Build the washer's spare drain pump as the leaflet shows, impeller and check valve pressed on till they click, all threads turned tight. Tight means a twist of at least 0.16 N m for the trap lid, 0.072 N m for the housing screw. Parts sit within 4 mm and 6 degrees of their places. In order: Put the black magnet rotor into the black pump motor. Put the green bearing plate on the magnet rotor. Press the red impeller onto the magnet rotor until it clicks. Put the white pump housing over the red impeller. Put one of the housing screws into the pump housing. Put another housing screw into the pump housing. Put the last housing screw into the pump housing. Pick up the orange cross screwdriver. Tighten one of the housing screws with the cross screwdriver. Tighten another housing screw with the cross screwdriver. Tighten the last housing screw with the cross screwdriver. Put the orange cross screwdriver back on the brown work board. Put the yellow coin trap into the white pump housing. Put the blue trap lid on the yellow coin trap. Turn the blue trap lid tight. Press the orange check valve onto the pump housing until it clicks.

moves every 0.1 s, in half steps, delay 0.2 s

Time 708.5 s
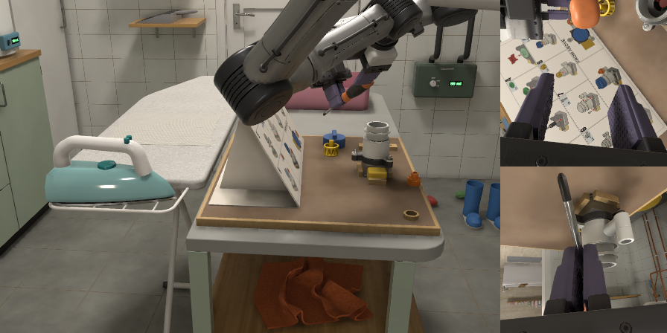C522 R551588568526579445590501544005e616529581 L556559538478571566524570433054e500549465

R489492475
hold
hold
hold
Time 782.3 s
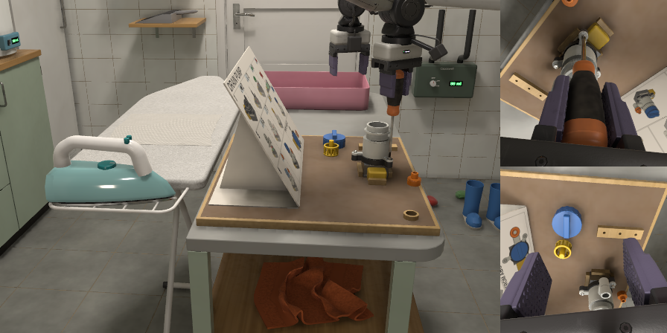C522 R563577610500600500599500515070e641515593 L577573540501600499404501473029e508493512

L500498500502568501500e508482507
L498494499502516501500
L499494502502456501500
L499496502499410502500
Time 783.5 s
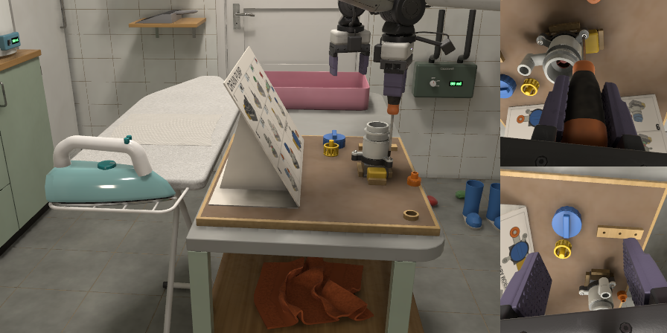C522 R563577610500600500599500515070e642515593 L577572541500600500470500405029e506498511

L499500497499386502500
L500500500500386500500
L502500501500384500500e498530487
L501500498500384500500
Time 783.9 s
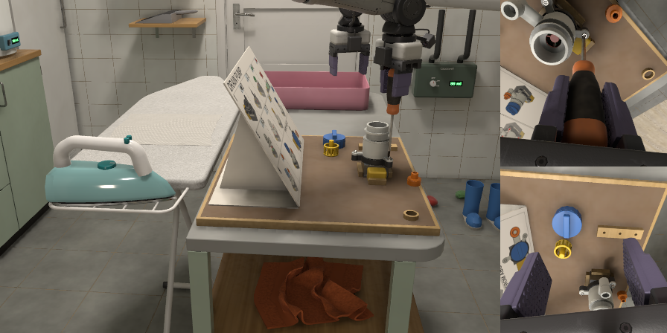C522 R563577610500600500599500515070e642515593 L577572540500600500561500421029e505507507

L500500500502386501500
L501500498500386500500
L503500499500386500500e505538485
L502502501500384500500
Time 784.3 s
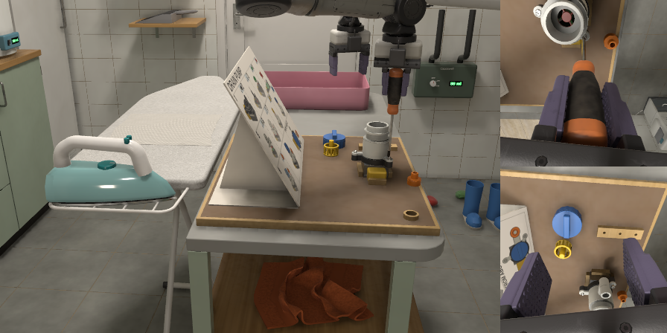C522 R563577610500600500599500515070e641515593 L577572540500600500600500495029e505515503

L502500501500386500500
L500500500500386500500e509540480
L500500500500386500500
L500500500500394500500
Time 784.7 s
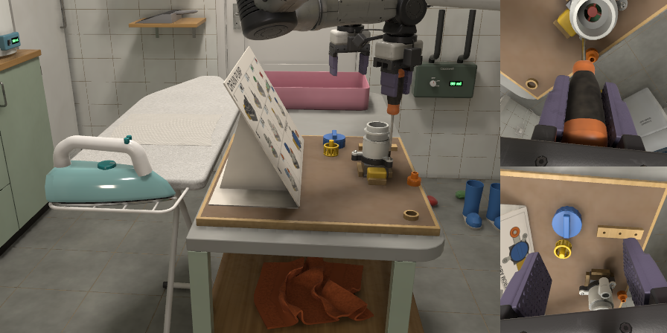C522 R563577610500600500599500515070e641515593 L577572540500600500569500572029e506524499

L502504501500432500500
L502506501
L499504502
L500504500500500500500
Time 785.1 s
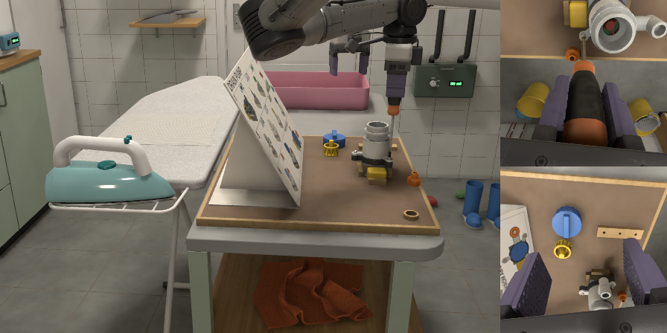C522 R563577610500600500599500515070e641515593 L578573540500600500525500597029e509530496

hold
hold
L498502499500550500500e491474514
L498502499500600500500
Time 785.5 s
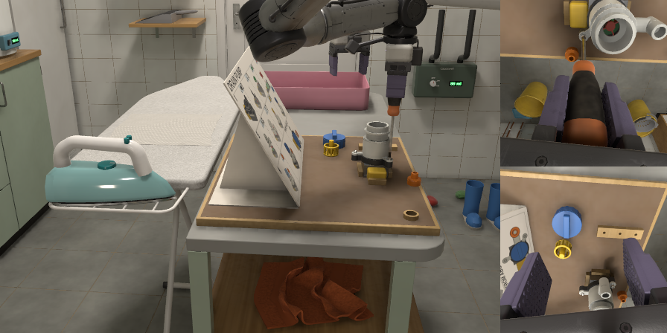C522 R563577610500600500599500515070e641515593 L578573540500600500524500597029e509530496

L498502499500620500500
L498502499502622501500e490452524
L498502499502622501500
L498502499501620503500
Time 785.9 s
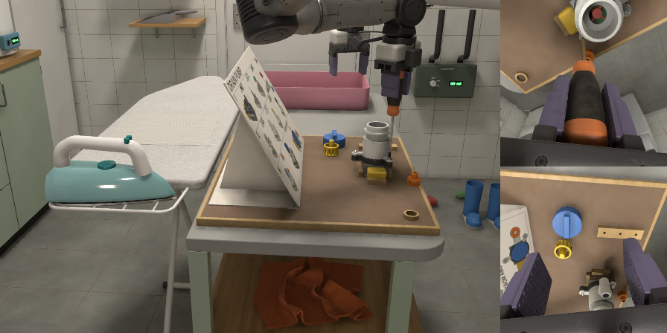C522 R563577610500600500599500515070e641515593 L577573540501600500587499549029e506520501

L500502500501620503500
L499502502501620503500e501454523
L497502501500620500500
L497502501502620501500
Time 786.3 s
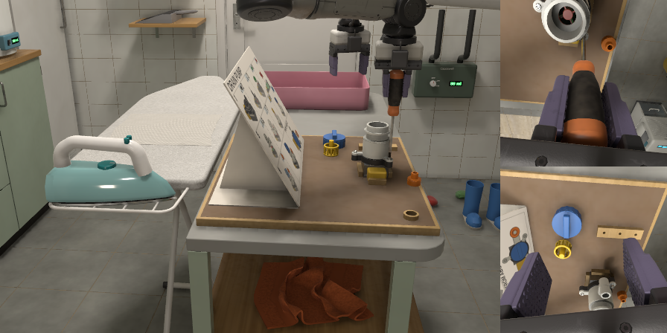C522 R563577610500600500599500515070e641515593 L577573540501600500593499463029e505511505

L500502500502620501500
L499502502501618503500e508458520
L499502502501604503500
L499502502502588501500
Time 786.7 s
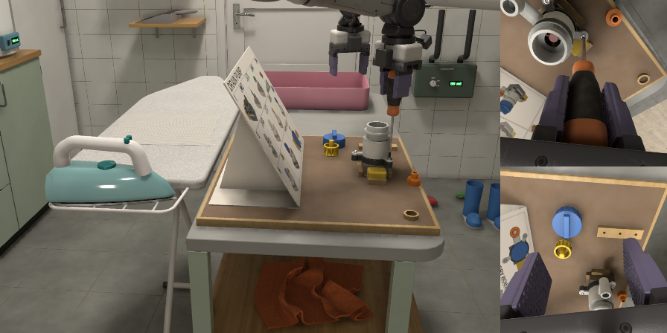C522 R563577610500600500599500515070e641515593 L577573540501600499529499404029e505503508

L500502500502580501500
L500502500502576501500
L499502502502576501500
L499502502502578501500
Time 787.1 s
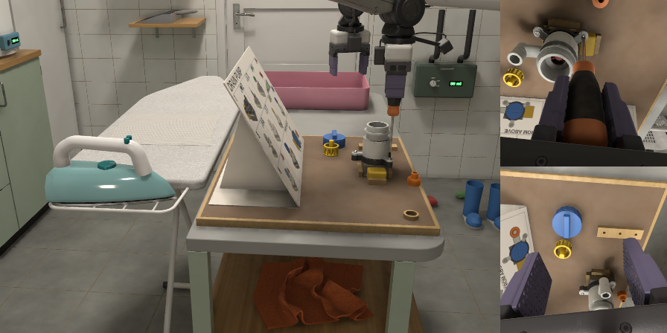C522 R563577610500600500599500515070e641515593 L577573540501600499468500405029e506499510

L500502500502578501500e508478509
L500502500502578501500
L500502500501578503500
L501502503501578503500
